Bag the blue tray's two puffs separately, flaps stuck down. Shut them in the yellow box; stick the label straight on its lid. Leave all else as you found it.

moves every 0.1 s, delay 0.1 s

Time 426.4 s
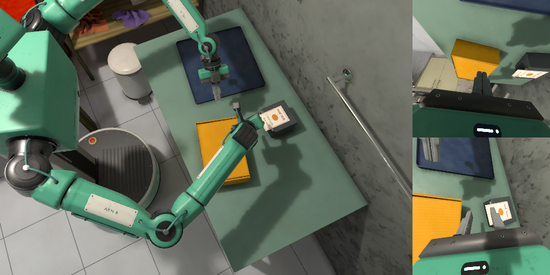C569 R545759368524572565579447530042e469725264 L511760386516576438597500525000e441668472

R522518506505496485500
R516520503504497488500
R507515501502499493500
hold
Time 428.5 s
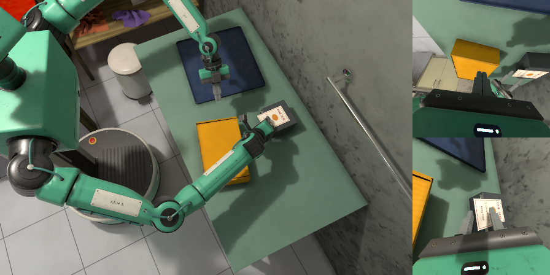C569 R560776372535560572563428530038e468737274 L511760386515577437597500524000e441668471

R504505503
R502502501
hold
hold
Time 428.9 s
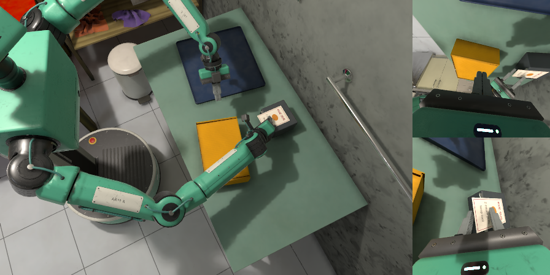C569 R562778373535561571563428530038e468738278 L511760386515576437597500524000e441668471

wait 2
R499496500500500500496
R500494500
R500492500500500500494
R500491500500500500494
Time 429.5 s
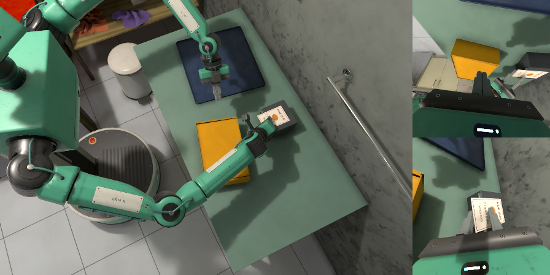C569 R562777373535561571563429530034e468737278 L511760386515576437597500524000e441668471

R501492501500500500494
R500494500500500500494
R499496500500500500494
R499497500500500500494
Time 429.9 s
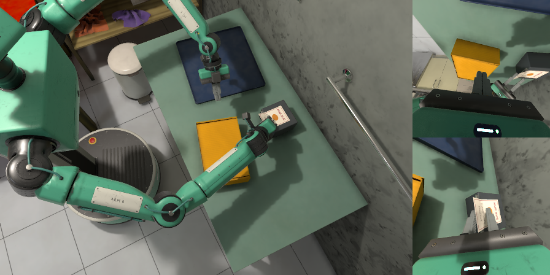C569 R562774373535561571564429530019e469736278 L511760386515576437597500524000e441668471

R498497500500500499494
R498497499500500499494
R498498499500500500495
R499499500500500500497
